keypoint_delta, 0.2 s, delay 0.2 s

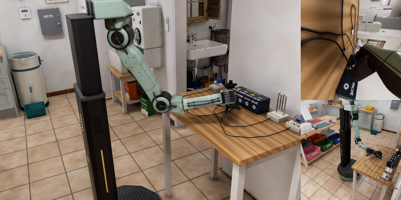R 475 700 1485, 74 57 36, -42 -2 90, 2, tips 19 41 148, 22 71 149, 9 54 76, -13 51 68. Base. Camera 753, -2 39 92, 100 5 0

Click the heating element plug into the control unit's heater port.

R536504544499500502503500494t502518494i502484494m500500500r500500499 B500500500
